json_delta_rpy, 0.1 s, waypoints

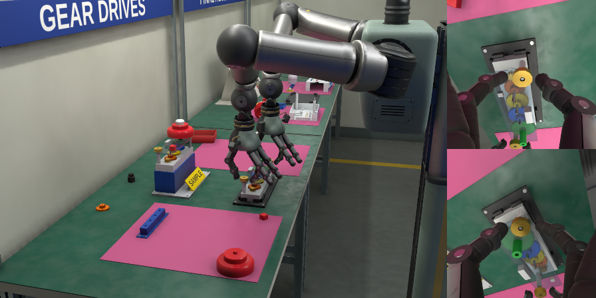R 404 -80 83, 0 0 -100, -92 40 0, 35, tips 0 -27 145, 23 98 133, 0 25 147, -23 103 129. L 447 89 83, -1 0 -100, 97 -24 0, 34, tips 0 27 145, 23 -96 135, 0 -25 147, -23 -102 130. Base. Camera 115 1469 642, 26 -91 -32, -96 -27 -1

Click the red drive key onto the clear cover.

{"right": {"position": {"x": 0.0, "y": 0.3, "z": 2.0}, "rotation": {"roll": 0.0, "pitch": 0.0, "yaw": 0.8}, "thumb": {"thumb_x": 0.0, "thumb_y": -0.2, "thumb_z": -0.8}, "index": {"index_x": 0.0, "index_y": 4.5, "index_z": -4.4}, "middle": {"middle_x": 0.0, "middle_y": -0.2, "middle_z": -0.6}, "ring": {"ring_x": 0.0, "ring_y": -0.7, "ring_z": 0.3}}, "left": {"position": {"x": -0.2, "y": 0.2, "z": 0.9}, "rotation": {"roll": 0.0, "pitch": 0.0, "yaw": 0.2}, "thumb": {"thumb_x": 0.0, "thumb_y": 1.1, "thumb_z": -0.1}, "index": {"index_x": 0.0, "index_y": -5.8, "index_z": -5.0}, "middle": {"middle_x": 0.0, "middle_y": 0.2, "middle_z": 0.0}, "ring": {"ring_x": 0.0, "ring_y": -0.9, "ring_z": -0.6}}, "base": {"forward": 0.1, "left": -0.1, "turn_left": 0.0}}
